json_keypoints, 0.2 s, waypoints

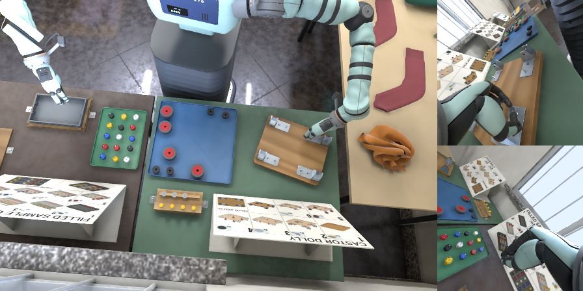R 469 -298 219, 14 10 -98, 81 57 17, 0, tips 12 34 104, 18 42 105, 4 41 105. L 308 517 31, 0 0 -100, -68 74 0, 6, tips 15 -26 90, 15 -51 91, 5 -38 53. Base. Camera 794 206 1065, -33 -2 -94, -22 97 6
{"right": {"points": [452.1, -310.2, 337.3, 461.4, -304.1, 217.4, 477.5, -292.7, 220.9], "thumb": [12.5, 33.8, 104.4], "index": [17.8, 41.8, 105.4], "middle": [3.5, 41.0, 104.9]}, "left": {"points": [308.3, 517.2, 150.8, 299.3, 526.4, 30.8, 316.7, 507.4, 30.8], "thumb": [14.5, -25.8, 90.3], "index": [15.0, -50.7, 91.4], "middle": [5.4, -37.8, 52.9]}, "base": [0.0, 0.0, 0.000]}

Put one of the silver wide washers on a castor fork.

{"right": {"points": [452.5, -310.7, 337.3, 461.3, -304.4, 217.4, 477.5, -293.3, 220.8], "thumb": [12.8, 37.7, 103.2], "index": [17.5, 39.2, 104.8], "middle": [3.6, 40.4, 104.6]}, "left": {"points": [308.4, 516.5, 138.5, 301.5, 523.7, 18.5, 315.0, 508.9, 18.5], "thumb": [15.0, -33.2, 87.0], "index": [16.2, -44.0, 87.7]}}
